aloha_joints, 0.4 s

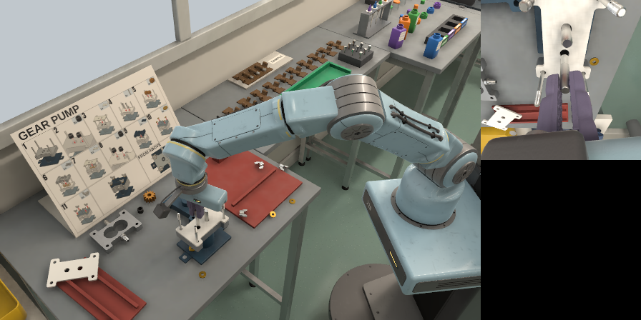R joints -22 48 -32 76 5 75 88, 670 45 133, 0 0 -100, -84 54 0, 8. Torso joints 532. Base. Camera 641 688 884, -9 -73 -68, -99 12 0
[-0.378, 0.842, -0.561, 1.321, 0.090, 1.306, 1.541, 0.11, 0.532, 0.000, 0.000, 0.000]

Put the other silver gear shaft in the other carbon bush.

[-0.378, 0.844, -0.560, 1.329, 0.100, 1.289, 1.543, 0.00, 0.532, 0.000, 0.000, 0.000]
